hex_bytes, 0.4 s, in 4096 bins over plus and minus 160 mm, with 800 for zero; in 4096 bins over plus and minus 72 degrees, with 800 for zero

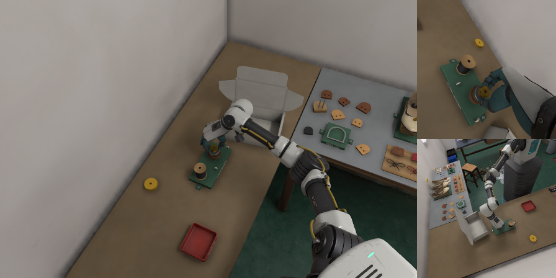R -27 1162 782, 0 100 0, -100 0 -9, 25, tips 15 27 124, 23 67 125, 6 66 125, -10 42 56, -22 42 51. Base. Camera 2051, -3 82 58, 100 4 0

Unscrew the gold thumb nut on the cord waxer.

8088128057FD806696E607F57C780980C8187FF80181580D800800800800800800800800800
